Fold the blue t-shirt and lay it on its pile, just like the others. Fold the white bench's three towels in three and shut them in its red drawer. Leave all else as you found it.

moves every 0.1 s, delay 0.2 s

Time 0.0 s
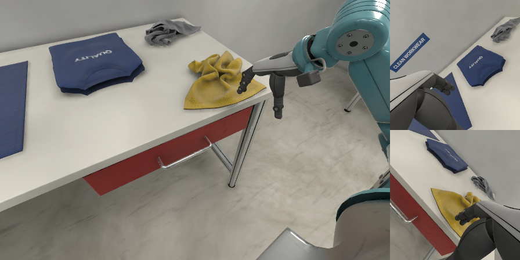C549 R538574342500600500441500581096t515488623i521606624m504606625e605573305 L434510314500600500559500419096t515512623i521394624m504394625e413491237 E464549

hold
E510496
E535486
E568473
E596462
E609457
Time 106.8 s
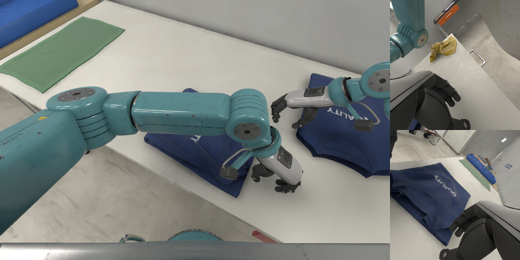C557 R565610331499600501412499548037t515521624i521573626m504573626e616579259 L543610287499600501406499533037t515479624i522427626m504427625e451567302 E500557

hold
L500500500
hold
B499499500
B495494502
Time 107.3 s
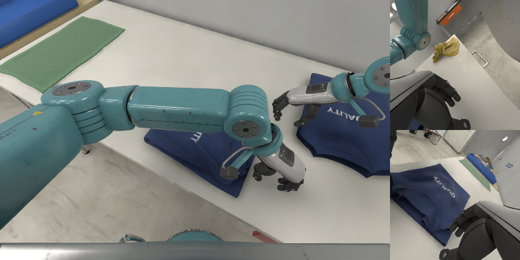C557 R565608331500600500412500548037t515521624i521573626m504573626e617578260 L543607287500600501405500532037t515479624i522427626m504427626e450565304 E500557

B486484505
B476473508
B468464510
B463459512
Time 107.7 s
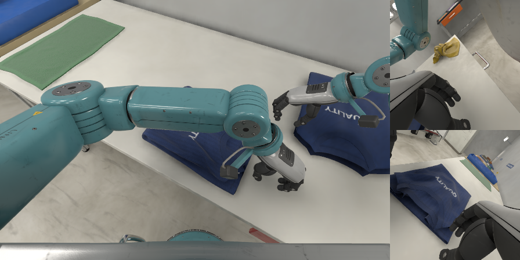C558 R565608331500600500412500548037t515521624i521573626m504573626e616578260 L543607286500600500405500532037t515479624i522427626m504427625e449565304 E500557

B462457513
B464459513
B469464511
B476472508
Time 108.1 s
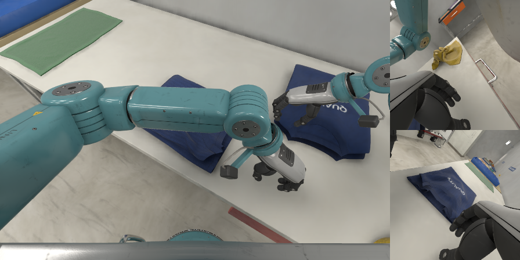C557 R565608331500600500412500548037t515521624i521573626m504573626e615578262 L543608287500600501405500532037t515479624i522427626m504427625e448565306 E500557

B485483505
B494494502
L498500501499500500500
hold
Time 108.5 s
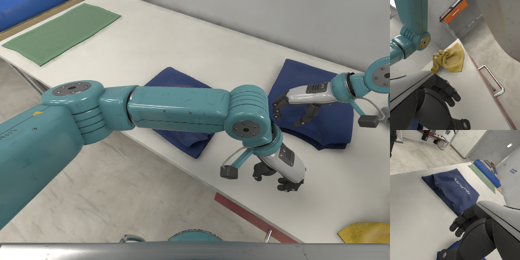C557 R565608331500600500412500548037t515521624i521573626m504573626e616579261 L543608287500600501405500532037t515479624i522427626m504427625e449565304 E500557

hold
hold
hold
hold
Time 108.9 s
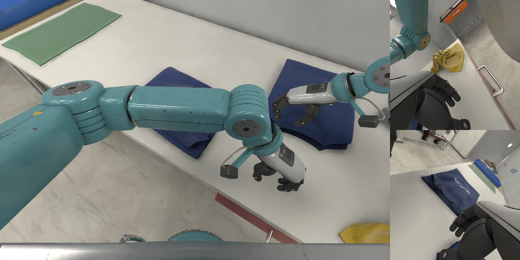C557 R565608331500600500412500548037t515521624i521573626m504573626e617578260 L543607286500600500405500532037t515479624i522427626m504427625e450565304 E500557

R498500502 L498500502500498500500
R497500503m500501500 L496500503500496500500i500499500m500499500
R496500504 L495500504500495500500
R495500504 L495500504500495500500
R495500504t500499500 L495500504500494500500
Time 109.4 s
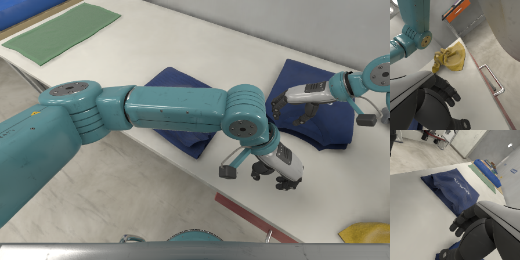C557 R564608332500600500412500548037t515521624i521573626m504573626e616579261 L542607287500600500404500529037t515479624i522427626m504427626e449565304 E500557

R495500505i500501500 L494500504500494500500t500501500
R495500505 L494500505500494500500
R495500505 L494500505500494500500
R494500506 L493500505500493500500
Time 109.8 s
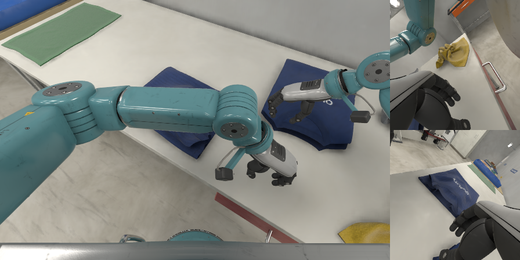C557 R562608334500600500412500548038t515520624i521573626m504574626e615579263 L539607289500600500402500520038t515479624i522427626m504426626e446566304 E500557

R493500507t500499500 L492500506500492500500
R493500507 L492500507500491500500
R492500507i500501500m500501500 L492500507500490500500t500501500i500499500m500499500
R492500508 L491500507500490500500
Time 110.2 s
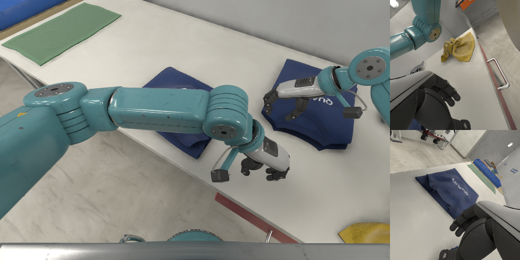C557 R560608336500600500412500548038t515520624i521574626m504574626e612580266 L536607291500600500400500510039t515480624i522427626m504426626e442566304 E500557

R491500509t500499500 L490501508500489500500
R491500509 L489501509500488500500
R491501509m500501500 L489500509500488500500t500501500
R490500510 L489500509500487500500
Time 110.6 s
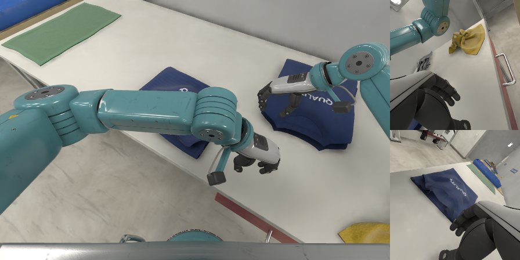C557 R556608340500600500412500548040t515519624i521575626m504574626e608581271 L532608295500600500400500491040t515481624i522426626m504425626e436568303 E500557

R489500510t500499500i500501500 L488500510500486500500i500499500m500499500
R488500511 L487501510500485500500
R489501511t500499500m500501500 L487501510500485501500t500501500
R489500511 L487500511500484501500
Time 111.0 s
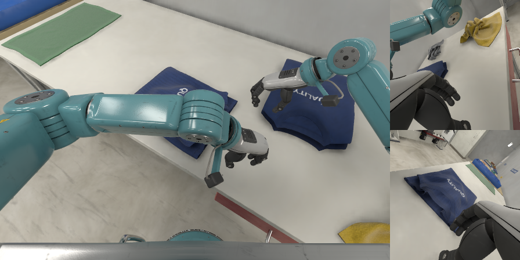C557 R551608345500600500412500548042t515519624i521575626m504575626e604581276 L527608299501600500404500471041t515481624i522425626m504425626e431570302 E500557

R489500511t500499500i500501500 L487500511500483500500t500502500i499499500m500499500
R488500512 L487501511500483500500e492502498
R487500512t500499500i500501500m500501500 L486501511500482500500i500499500m500499500
R488500512 L486501512501482500500i500499500
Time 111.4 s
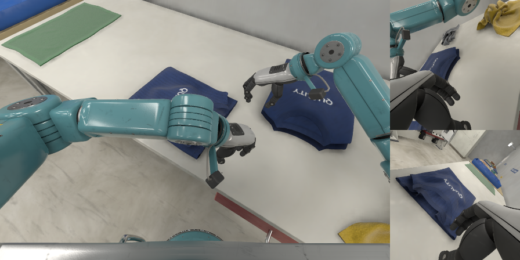C557 R547608349500600500412500548043t515518624i521576626m504576626e601581279 L522608303500600499412500452043t515482624i521424626m504424626e429571301 E500557

R488501511t500499500i500501500 L487501511501482500500i500499500m500499500
R488500511 L487501511500481501500
R488501511t500498500i500501500m500501500 L487501511500481501500t501501501i500499500m500499500
R489500511 L487501511500481500500t501501501
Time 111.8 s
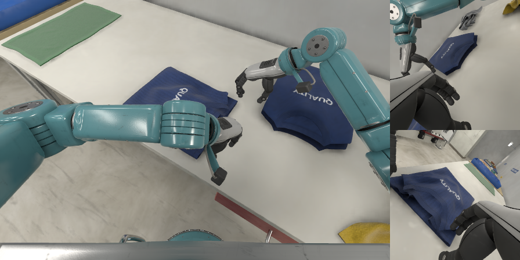C557 R542608354500600500412500548045t515517624i521577626m504577626e595581284 L516608308500600500429500430045t515483624i521423626m504423626e426573300 E500557

R489501511i500501500 L488501510500481500500t500501500i500499500m500499500
R488501511 L488501510501481500500
R489502511501500501500 L487502511501482500500i500499500
R489501511 L487502511501482500500t500501500e501502499
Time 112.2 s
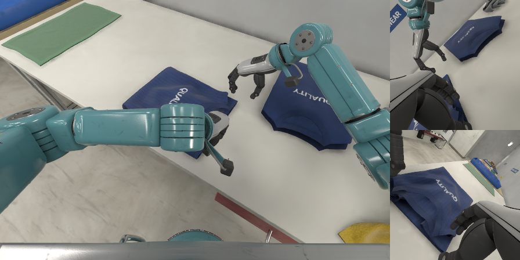C557 R536608359500600500412500548047t515516624i522578626m504578626e589579289 L510609313500600500454500411047t515484625i521422626m504422626e427576298 E500557

R489502511t500499500i500501500m500501499 L487502511501482501500i500499500m500499500
R489503511501499501500 L488503511502483501500
R489503510 L489504510501483500500t500501500i500499500
R490504509 L489504509501483500500
